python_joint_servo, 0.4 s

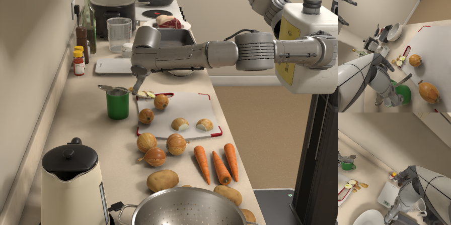R joints 105 67 -58 95 -94 96 -129, 582 -175 362, 0 0 -100, 100 0 0, 104, tips 9 -10 133, 25 112 135, 7 113 135, -11 113 131. L joints 93 64 -98 79 -33 54 85, 686 177 123, 29 -7 -95, 19 98 -1, 51, tips 11 -5 133, 16 -97 135, 6 -47 80, -11 -43 71. Torso joints 668. Camera 700 1596 754, -8 -89 -46, -100 7 3
right.servo_j([1.831, 1.171, -1.009, 1.658, -1.632, 1.673, -2.243])
right.gripper.move(0.104)
right.move_thumb(0.009, -0.010, 0.133)
right.move_index(0.025, 0.112, 0.135)
right.move_middle(0.007, 0.113, 0.135)
right.move_ring(-0.011, 0.113, 0.131)
left.servo_j([1.623, 1.115, -1.708, 1.374, -0.576, 0.941, 1.481])
left.gripper.move(0.051)
left.move_thumb(0.011, -0.005, 0.133)
left.move_index(0.016, -0.097, 0.135)
left.move_middle(0.006, -0.047, 0.080)
left.move_ring(-0.011, -0.043, 0.071)
torso.move(0.668)

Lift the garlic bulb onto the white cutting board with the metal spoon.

left.servo_j([1.630, 1.115, -1.707, 1.370, -0.576, 0.950, 1.485])
left.gripper.move(0.071)
left.move_thumb(0.008, 0.010, 0.133)
left.move_index(0.016, -0.112, 0.134)
